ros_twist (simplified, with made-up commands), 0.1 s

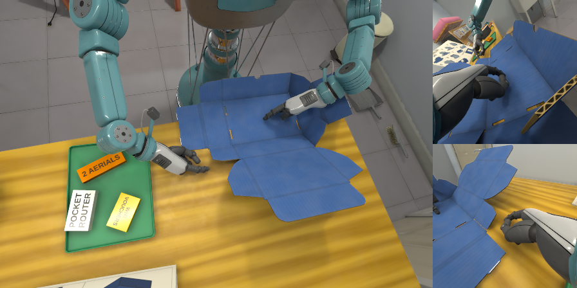R 548 -260 830, -32 59 -74, 92 38 -9, 0, tips 33 78 95, 29 110 121, 6 41 64. L 479 67 825, 1 -7 -100, -16 98 -7, 0, tips 33 -78 95, 29 -111 121, 6 -40 64. Base. Camera 719 -303 1449, -28 19 -94, 23 97 12

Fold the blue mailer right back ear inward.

right_twist: {linear: {x: -0.018, y: 0.095, z: -0.002}, angular: {x: 0.00, y: 0.00, z: 0.04}}
right_gripper: {position: 0.000}
right_thumb: {thumb_x: 0.000, thumb_y: 0.000, thumb_z: 0.000}
right_index: {index_x: 0.000, index_y: 0.000, index_z: 0.000}
right_middle: {middle_x: 0.000, middle_y: 0.000, middle_z: 0.000}
left_twist: {linear: {x: 0.000, y: 0.000, z: 0.000}, angular: {x: 0.00, y: 0.00, z: 0.00}}
left_gripper: {position: 0.000}
left_thumb: {thumb_x: 0.000, thumb_y: 0.000, thumb_z: 0.000}
left_index: {index_x: -0.001, index_y: 0.015, index_z: 0.002}
left_middle: {middle_x: 0.000, middle_y: 0.000, middle_z: 0.000}
cmd_vel: {linear: {x: 0.000, y: 0.000}, angular: {z: 0.00}}
